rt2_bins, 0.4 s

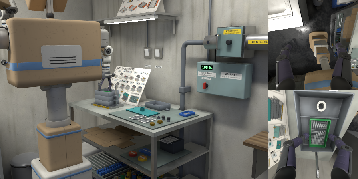R 395 -509 111, 1 0 -100, -23 97 0, 57, tips 0 -20 147, 0 53 145. L 431 124 398, 1 0 -100, -1 -100 0, 126, tips 0 75 146, 0 -74 147. Base. Camera -1263 429 458, 80 -58 -18, -59 -81 -1

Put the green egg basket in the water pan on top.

0 128 128 142 128 128 128 158 128 124 127 128 117 129 128 128 128 128 128 128 0 128 128 128 128 128 128 128 128 128
